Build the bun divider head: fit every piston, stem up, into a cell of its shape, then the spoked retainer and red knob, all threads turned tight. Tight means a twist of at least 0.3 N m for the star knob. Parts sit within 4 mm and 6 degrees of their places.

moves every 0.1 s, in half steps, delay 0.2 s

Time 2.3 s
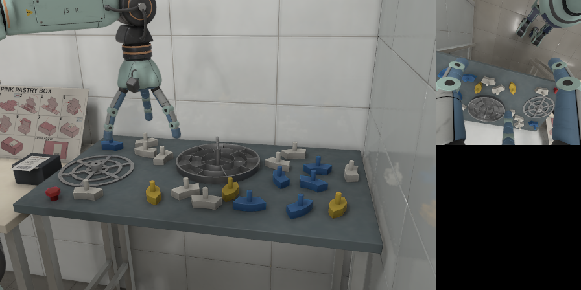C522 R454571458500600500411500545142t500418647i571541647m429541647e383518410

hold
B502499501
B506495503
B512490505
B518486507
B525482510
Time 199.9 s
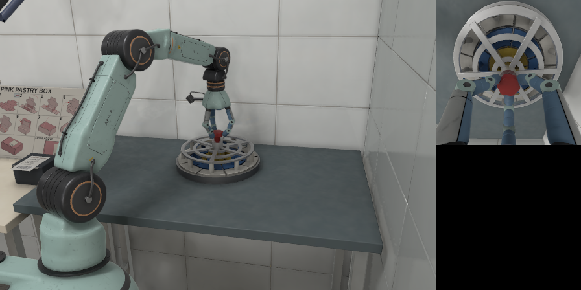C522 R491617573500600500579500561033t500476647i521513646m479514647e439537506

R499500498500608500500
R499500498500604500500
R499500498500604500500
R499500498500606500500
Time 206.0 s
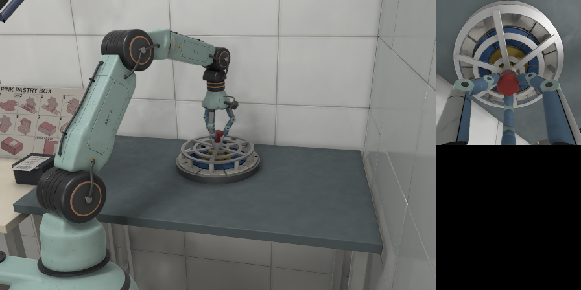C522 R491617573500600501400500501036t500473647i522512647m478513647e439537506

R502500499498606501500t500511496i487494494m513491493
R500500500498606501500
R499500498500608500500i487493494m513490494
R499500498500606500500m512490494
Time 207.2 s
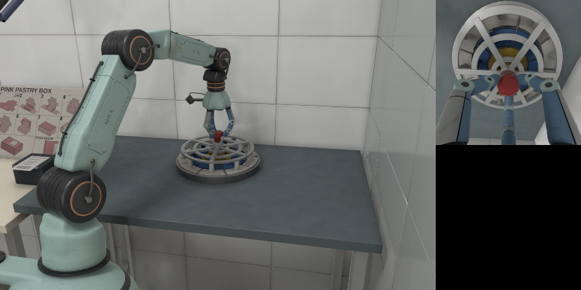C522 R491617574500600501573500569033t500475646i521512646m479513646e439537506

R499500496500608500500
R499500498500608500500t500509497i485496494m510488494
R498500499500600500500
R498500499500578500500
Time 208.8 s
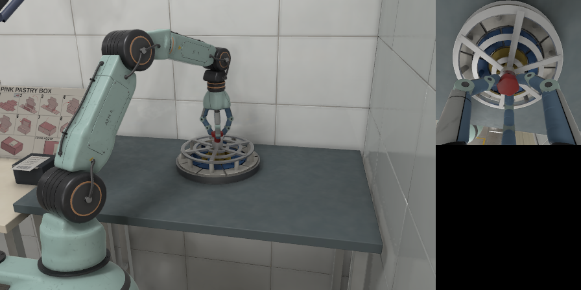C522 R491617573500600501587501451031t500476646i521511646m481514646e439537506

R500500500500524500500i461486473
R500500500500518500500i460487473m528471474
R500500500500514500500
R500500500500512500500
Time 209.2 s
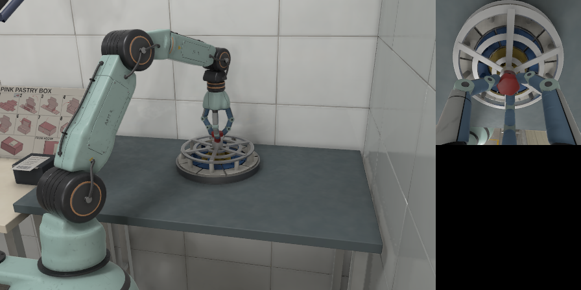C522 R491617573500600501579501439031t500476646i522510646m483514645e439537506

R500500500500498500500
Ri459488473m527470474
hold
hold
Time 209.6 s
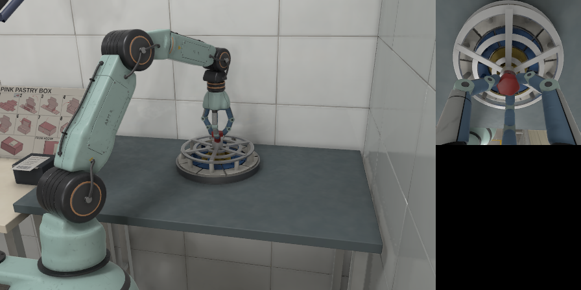C522 R491617573500600501579501439031t500476646i521510646m482514645e439537506

hold
Rt500521490i469490483m521477484
Rt500506498i490497497m507492497
Rt500499500i501501500m499500500
Rt500497500i502502500m497501500
Rt500495500i504504500m494502500
Rt500490500i508507500m488504500
Rt500492500i507506500m490503500
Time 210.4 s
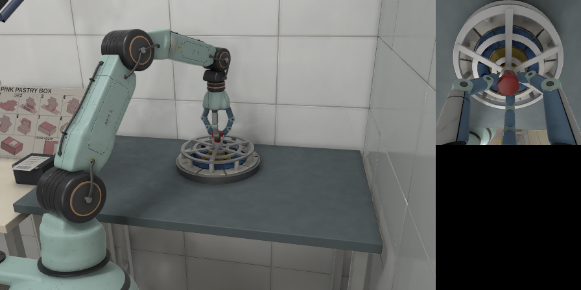C522 R491617573500600501579501438038t500472646i525512646m479516646e439537506

Rt500496500i504504500
R500498500m498500500
R500488500
R500474500
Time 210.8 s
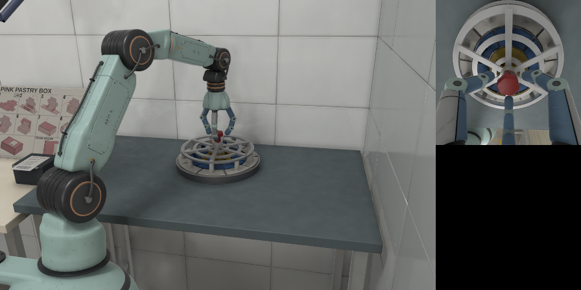C522 R491617573500600501579501438055t500464646i531518646m470519646e439537506

R500450500
R501430502
R501416502
R500410500
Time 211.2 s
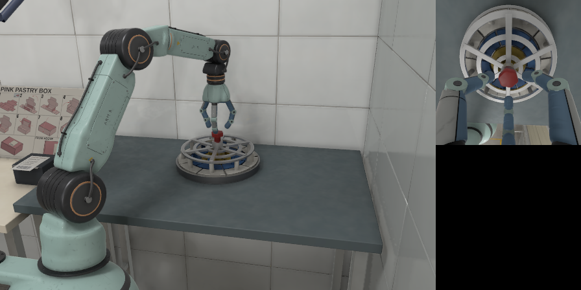C522 R491607573500600501579501438055t500465646i531518646m470518646e438536505

R500416500
R500428500
R500450500
R501468502
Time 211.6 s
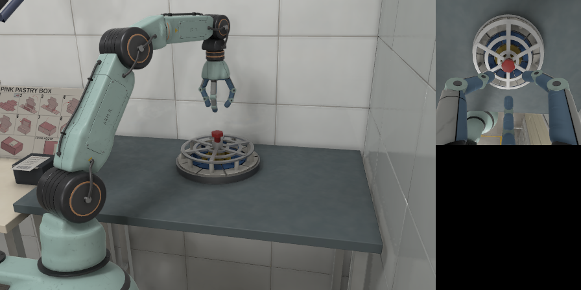C522 R491589573500600501579501438055t500465646i531518646m470518646e438536505

R501486502
hold
hold
hold
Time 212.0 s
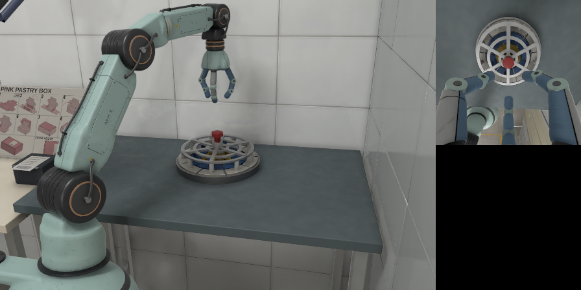C522 R491585573500600501579501438055t500465646i531518646m470518646e439537505

hold
hold
hold
hold
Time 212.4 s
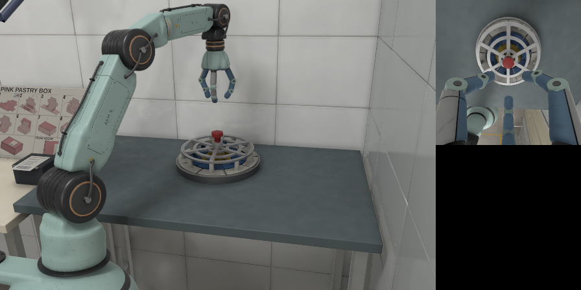C522 R491585573500600501579501438055t500465646i531518646m470518646e439537505

hold
hold
hold
hold
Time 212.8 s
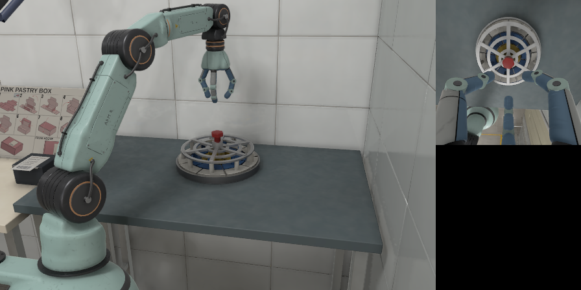C522 R491585573500600501579501438055t500465646i531518646m470518646e439537505

done
